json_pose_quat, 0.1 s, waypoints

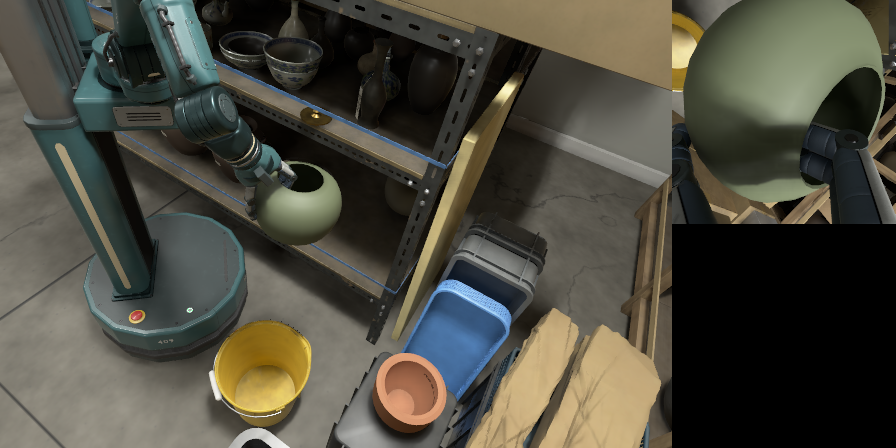R 350 -369 908, 50 17 -85, 80 27 53, 48, tips 0 -72 117, 10 -9 99, -10 -9 97. Camera 276 -913 1424, 22 65 -73, 97 -21 11
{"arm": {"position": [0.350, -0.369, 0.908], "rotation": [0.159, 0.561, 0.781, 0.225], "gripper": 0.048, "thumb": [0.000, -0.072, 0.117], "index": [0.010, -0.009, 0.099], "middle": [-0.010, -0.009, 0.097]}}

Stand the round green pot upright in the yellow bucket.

{"arm": {"position": [0.301, -0.401, 0.876], "rotation": [0.149, 0.585, 0.772, 0.199], "gripper": 0.033, "thumb": [0.000, -0.060, 0.122], "index": [0.010, -0.012, 0.094], "middle": [-0.010, -0.013, 0.092]}}
